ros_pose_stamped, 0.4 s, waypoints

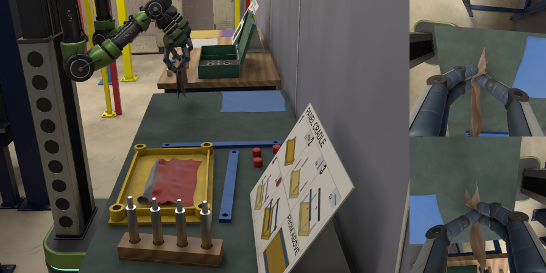R 421 -93 187, 0 0 -100, -100 -1 0, 0, tips 0 -6 142, 12 7 144, -12 7 144. L 420 102 184, 0 0 -100, 100 0 0, 0, tips 0 5 141, 12 -8 145, -12 -7 145. Base. Camera 640 -1843 668, -6 91 -40, 100 5 -4
right_pose: {position: {x: 0.4210, y: -0.0932, z: 0.1875}, orientation: {x: 0.710, y: -0.704, z: 0.000, w: 0.002}}
right_gripper: {position: 0.0000}
right_thumb: {thumb_x: 0.0000, thumb_y: -0.0057, thumb_z: 0.1416}
right_index: {index_x: 0.0115, index_y: 0.0068, index_z: 0.1440}
right_middle: {middle_x: -0.0115, middle_y: 0.0066, middle_z: 0.1443}
left_pose: {position: {x: 0.4196, y: 0.1022, z: 0.1843}, orientation: {x: -0.707, y: -0.707, z: -0.001, w: 0.000}}
left_gripper: {position: 0.0000}
left_thumb: {thumb_x: 0.0000, thumb_y: 0.0046, thumb_z: 0.1414}
left_index: {index_x: 0.0115, index_y: -0.0076, index_z: 0.1445}
left_middle: {middle_x: -0.0115, middle_y: -0.0071, middle_z: 0.1445}
base: {forward: 0.0000, left: 0.0000, turn_left: 0.000}

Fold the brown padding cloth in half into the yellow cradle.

right_pose: {position: {x: 0.4210, y: -0.0951, z: 0.1873}, orientation: {x: 0.710, y: -0.704, z: -0.002, w: 0.001}}
right_thumb: {thumb_x: 0.0000, thumb_y: 0.0101, thumb_z: 0.1327}
right_index: {index_x: 0.0115, index_y: -0.0057, index_z: 0.1380}
right_middle: {middle_x: -0.0115, middle_y: -0.0069, middle_z: 0.1382}
left_pose: {position: {x: 0.4196, y: 0.1003, z: 0.1846}, orientation: {x: -0.708, y: -0.707, z: -0.002, w: 0.002}}
left_thumb: {thumb_x: 0.0000, thumb_y: -0.0108, thumb_z: 0.1326}
left_index: {index_x: 0.0115, index_y: 0.0065, index_z: 0.1376}
left_middle: {middle_x: -0.0115, middle_y: 0.0074, middle_z: 0.1376}
base: {forward: -0.0029, left: -0.0713, turn_left: 0.000}
